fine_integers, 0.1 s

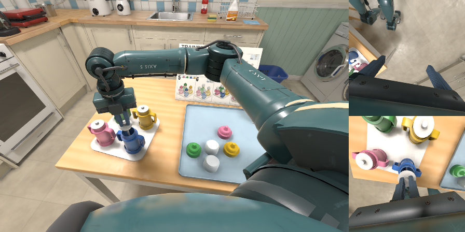R 471 -70 163, 0 0 -100, -29 -96 0, 11. L 262 361 372, 0 0 -100, 0 100 0, 110. Base. Head -32 45. Camera 98 -43 525, 60 -37 -71, -53 -85 0
47120,-6974,16339,31032,-4656,-60,1142,26190,36064,37174,-2,-31415,1,11000,0,0,0,-5543,7870

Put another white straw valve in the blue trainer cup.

47120,-6974,16139,31035,-4659,-59,43,26163,36053,37155,-2,-31416,2,11000,6,24,-1,-5540,7870
